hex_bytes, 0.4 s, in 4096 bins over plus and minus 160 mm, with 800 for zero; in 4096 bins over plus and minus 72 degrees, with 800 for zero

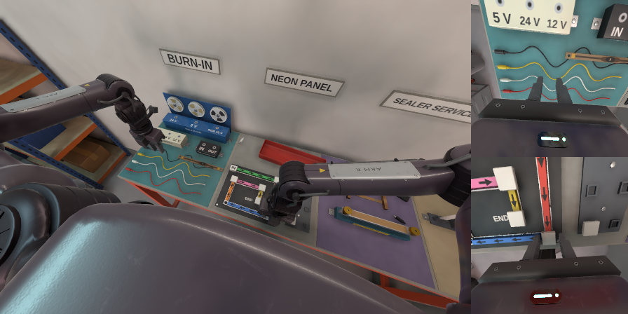R 132 620 132, -1 100 0, 95 1 -32, 38. L -334 552 396, 0 100 0, 95 0 -32, 26. Base. Camera 1476, 0 84 54, 100 0 0

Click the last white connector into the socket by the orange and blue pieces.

8097FC7B0800800800A82800800800800800800C36800800800
